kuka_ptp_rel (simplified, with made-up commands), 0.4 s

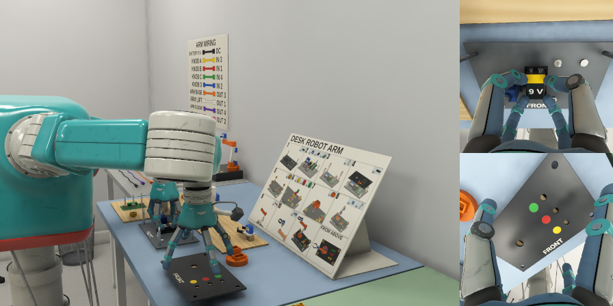R joints 69 83 -76 138 -97 75 71, 319 -302 57, 1 0 -100, -100 1 -1, 126, tips 0 -73 123, 95 0 110, 0 72 124, -96 0 109. L joints 73 23 -71 108 -108 95 51, 344 17 24, 1 1 -100, 69 -72 0, 33, tips 0 22 122, 25 0 122, 0 -24 122, -23 0 122. Torso joints 378. Base. Camera 5 -1112 450, 42 89 -19, 90 -43 -1

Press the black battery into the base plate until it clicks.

R: PTP_REL {A1 0.02, A2 -0.02, A3 0.02, A4 -0.14, A5 0.09, A6 0.01, A7 -0.13}
L: PTP_REL {A1 -0.57, A2 -0.18, A3 -0.67, A4 -0.58, A5 -0.78, A6 -0.66, A7 -0.40}
L: GRIP(18.0)
